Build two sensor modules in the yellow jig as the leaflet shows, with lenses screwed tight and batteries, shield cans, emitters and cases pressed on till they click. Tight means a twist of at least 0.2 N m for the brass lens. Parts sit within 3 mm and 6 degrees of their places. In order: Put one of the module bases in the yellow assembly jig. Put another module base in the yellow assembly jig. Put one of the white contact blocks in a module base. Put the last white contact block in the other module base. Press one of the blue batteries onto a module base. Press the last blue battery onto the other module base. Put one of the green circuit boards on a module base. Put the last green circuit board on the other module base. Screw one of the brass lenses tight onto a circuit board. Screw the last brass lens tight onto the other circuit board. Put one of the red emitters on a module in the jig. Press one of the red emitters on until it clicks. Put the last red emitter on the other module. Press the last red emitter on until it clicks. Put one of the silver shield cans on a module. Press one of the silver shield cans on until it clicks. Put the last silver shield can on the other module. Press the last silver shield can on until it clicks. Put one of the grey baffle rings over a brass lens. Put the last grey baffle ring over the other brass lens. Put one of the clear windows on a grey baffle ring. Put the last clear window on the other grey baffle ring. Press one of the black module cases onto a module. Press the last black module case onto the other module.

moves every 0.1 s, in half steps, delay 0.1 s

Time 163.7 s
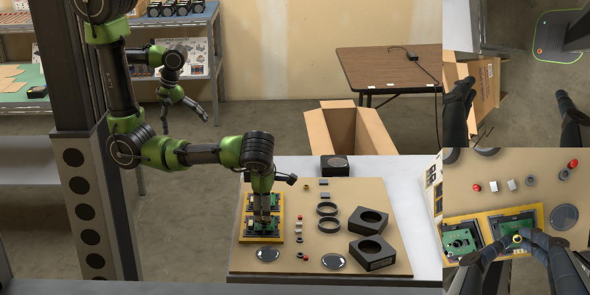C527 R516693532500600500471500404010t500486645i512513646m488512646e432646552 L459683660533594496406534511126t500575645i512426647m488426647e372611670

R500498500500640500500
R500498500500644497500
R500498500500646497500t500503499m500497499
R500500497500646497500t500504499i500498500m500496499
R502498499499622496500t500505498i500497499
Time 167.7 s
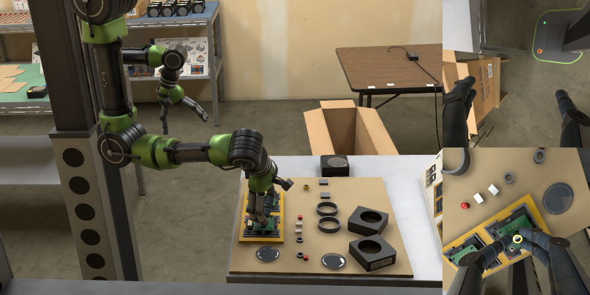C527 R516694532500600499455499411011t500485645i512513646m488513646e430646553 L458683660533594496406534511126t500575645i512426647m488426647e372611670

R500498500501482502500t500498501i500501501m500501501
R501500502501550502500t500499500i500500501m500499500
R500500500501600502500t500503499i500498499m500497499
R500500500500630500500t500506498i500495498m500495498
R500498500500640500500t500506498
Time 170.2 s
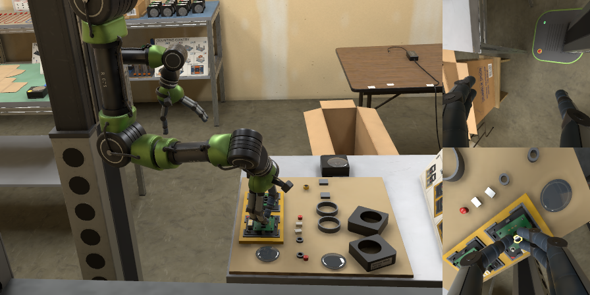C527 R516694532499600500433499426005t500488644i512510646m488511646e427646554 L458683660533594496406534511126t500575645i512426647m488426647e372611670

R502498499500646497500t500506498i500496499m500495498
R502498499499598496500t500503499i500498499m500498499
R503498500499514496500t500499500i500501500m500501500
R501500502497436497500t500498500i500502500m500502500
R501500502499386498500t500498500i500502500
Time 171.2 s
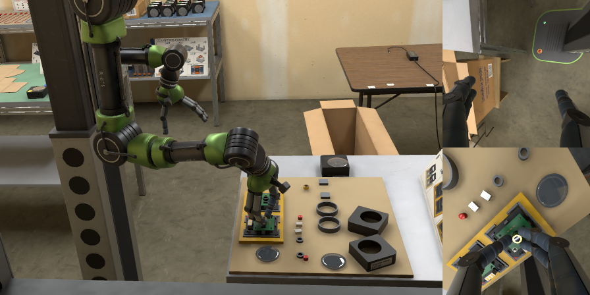C527 R516694532500600499447499415011t500484645i512512646m488512646e430646553 L458683660533594496406534511126t500575645i512426647m488426647e372611670

R498496501503420500500t500502501i500498501m500499501
R500498500501484502500t500499500i500501500m500501500
R501500502501550502500t500501500i500498499m500499500
R500500500501600502500t500505497i500495497m500496498
R500500500501628502500t500507497i500495498m500495498
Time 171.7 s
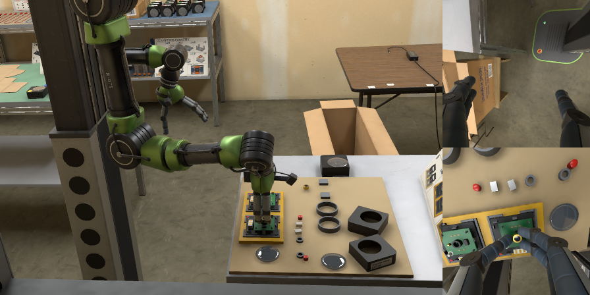C527 R516693532500600500471500404008t500486645i512511646m488511646e432646552 L459683660533594496406534511126t500575645i512426647m488426647e372611670

R500498500500640500500m500494498
R500498500502644499500
R502498499500646497500
R502500499500646497500
R502498499499622496500
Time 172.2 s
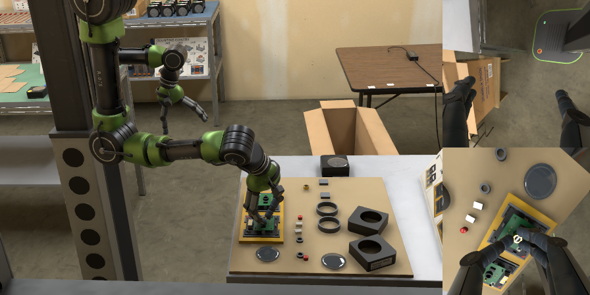C527 R516693532498600500406499467005t500488644i512509645m488510646e419645557 L458683660533594496406534511126t500575645i512426647m488426647e372611670

R503498500498580494500
hold
R503498500
Rt500502500i500499500m500497499
R500500500500502500500
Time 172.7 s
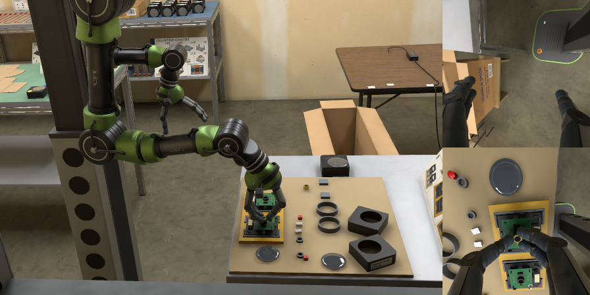C527 R516693532501600500401501511005t500488644i512509645m488510646e416645557 L458683660534594496406534511126t500575645i512426647m488426647e372611670

R500500500
hold
R500500500500488500500t500502499m500498499
R498500501500448500500t500501500i500499500m500499500
R498500501498406501500t500499500i500501500m500501500
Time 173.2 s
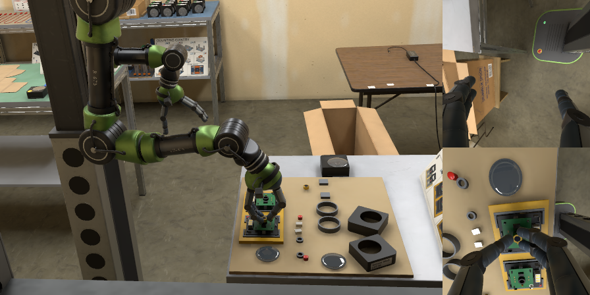C527 R516693532500600500401500510006t500487645i512510646m488510646e416645557 L458683660533594496406534511126t500575645i512426647m488426647e372611670

R498498501500376500500t500498500i500502500m500502500
R501498502500362500500
R503498503502356499500
R504498502502354499500t500499501i500501501
R501498502502354499500t500502500i500498500m500498500
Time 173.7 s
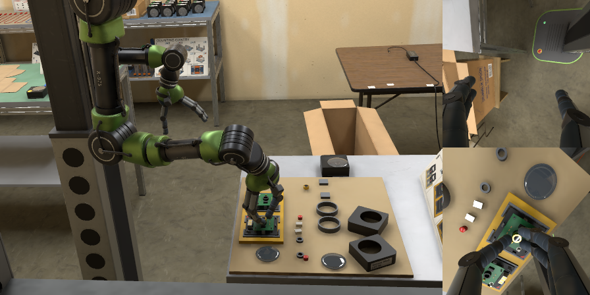C527 R516694532499600499421499439010t500485645i512512646m488512646e424646556 L458683660534594496406534511126t500575645i512426647m488426647e372611670

R500498500502366499500t500505498i500495499m500495499
R500498500503406500500t500508497i500494498m500494498
R500498500503462500500
R500498500501532502500i500494498m500495498
R500500500501588502500
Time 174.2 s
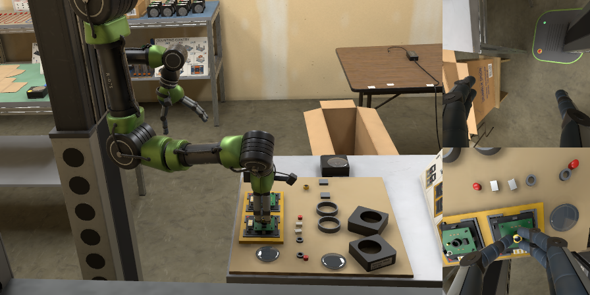C527 R516693532501600500485500401006t500487644i512510646m488510646e435646551 L458683660533594496406534511126t500575645i512426647m488426647e372611670

R500500500500624500500
R500498500500638500500
R500498500500642500500i500496498
R502498499500644497500
R502498499500646497500
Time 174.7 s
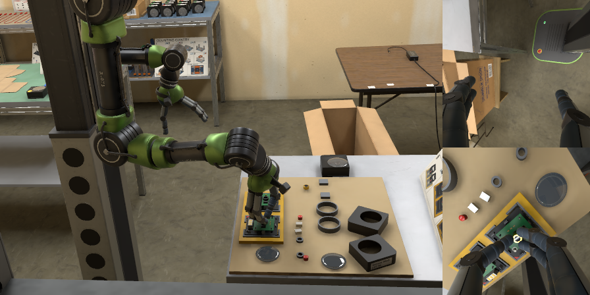C527 R516693532499600500423499436005t500487644i512509646m488510646e425646555 L458683660533594496406534511126t500575645i512426647m488426647e372611670

R502498499499620496500t500504499i500497499m500497499
R503498500499540496500t500501500i500499500m500499500
R501498502499458496500t500499500i500501500m500501500
R501498502499396498500t500498500i500502500m500502500
R501500502499368498500
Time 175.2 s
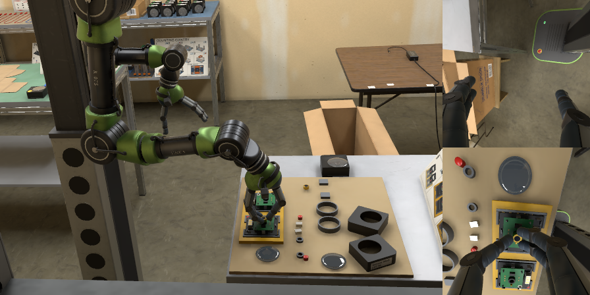C527 R516693532499600500401500487006t500486645i512510646m488510646e418645557 L458683660534594496406534511126t500575645i512426647m488426647e372611670

R501500502500358497500
R501498502502354499500t500498501i500501501m500501501
R501496502502354499500t500502500i500498500m500499500
R501496502502366499500t500505499i500496499m500496499
R500498503503406500500t500508497i500494498m500494498
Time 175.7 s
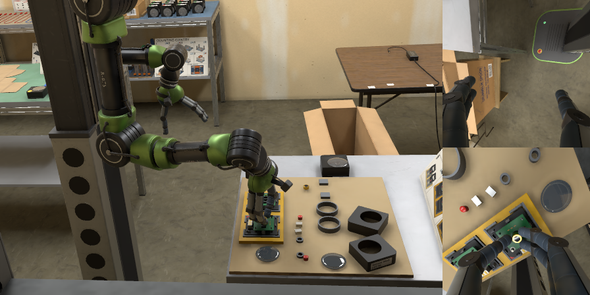C527 R516694532500600499450499413010t500484645i512512647m488512646e429646553 L458683660533594496406534511126t500575645i512426647m488426647e372611670

R498498501501462502500
R500500500501532502500t500506498i500494498m500494498
R500498500501588502500
R500498500501622502500
R500498500500638500500t500503499i500497499m500496499
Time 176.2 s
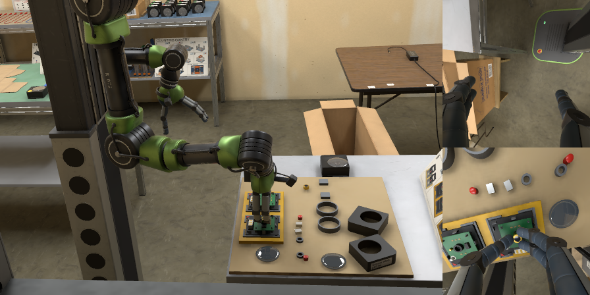C527 R516693532500600500461500408005t500487644i512509646m488510646e430646553 L458683660533594496406534511126t500575645i512426647m488426647e372611670

R500500500502642499500
R502500499500644497500t500504498m500495498
R502500499500646497500t500506498i500496498
R502498499499620496500t500504499i500497499m500497499
R503498500499540496500t500501500i500499500m500499500
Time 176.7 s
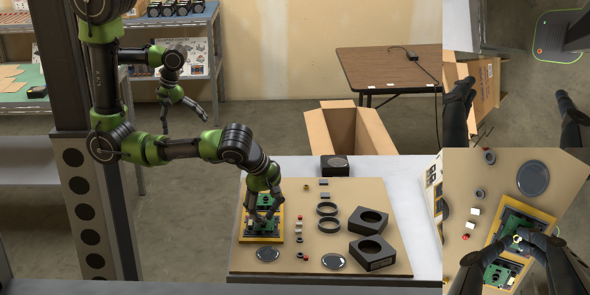C527 R516694532498600500404499471005t500487644i512509646m488509646e420646557 L458683660533594496406534511126t500575645i512426647m488426647e372611670

R501498502499458496500t500499500i500501500m500502500
R501498502499396498500t500497500i500503500m500503500
R501500502499368498500
R501498502500358497500
R501498502502354499500t500503501i500499501m500498501
